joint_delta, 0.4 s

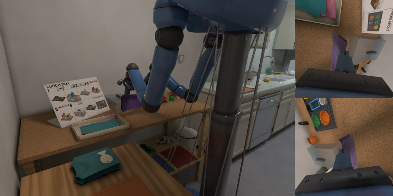R joints -18 10 119 -13 -106 -65, 522 -122 174, 41 -10 -91, -88 20 -42, 2. L joints -20 16 109 -3 -101 -84, 561 49 174, 41 -10 -91, 89 -20 42, 2. Torso joints 745. Base. Camera -361 807 516, 66 -70 -29, -72 -69 2

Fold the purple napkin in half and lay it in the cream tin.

R404581387468513586498 L619508490549503402498 B500500500
